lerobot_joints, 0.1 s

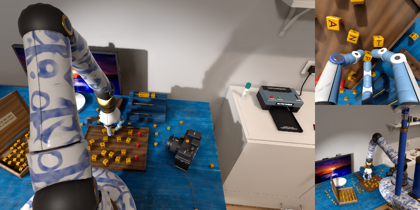R joints -21 44 -17 116 36 21 -28, 485 58 36, 8 2 -100, 99 7 8, 18, tips 0 -15 147, 16 9 146, -15 9 147. Torso joints 589. Base. Camera -78 -167 731, 73 3 -68, 7 -100 3
{"j1.pos": -21.4, "j2.pos": 43.8, "j3.pos": -16.7, "j4.pos": 115.7, "j5.pos": 35.6, "j6.pos": 20.6, "j7.pos": -27.7, "grip.pos": 12, "thumb_x.pos": 0.0, "thumb_y.pos": -15.2, "thumb_z.pos": 146.5, "index_x.pos": 15.5, "index_y.pos": 8.7, "index_z.pos": 146.2, "middle_x.pos": -14.9, "middle_y.pos": 8.6, "middle_z.pos": 146.6, "t1.pos": 588.7, "forward.pos": 0.0, "left.pos": 0.0, "turn_left.pos": 0.0}

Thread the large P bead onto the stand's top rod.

{"j1.pos": -22.6, "j2.pos": 41.6, "j3.pos": -18.4, "j4.pos": 116.2, "j5.pos": 34.4, "j6.pos": 22.5, "j7.pos": -26.7, "grip.pos": 2, "thumb_x.pos": 0.0, "thumb_y.pos": -12.0, "thumb_z.pos": 145.3, "index_x.pos": 10.0, "index_y.pos": 6.2, "index_z.pos": 144.0, "middle_x.pos": -9.7, "middle_y.pos": 6.1, "middle_z.pos": 144.2, "t1.pos": 588.8, "forward.pos": 0.0, "left.pos": 0.0, "turn_left.pos": 0.0}
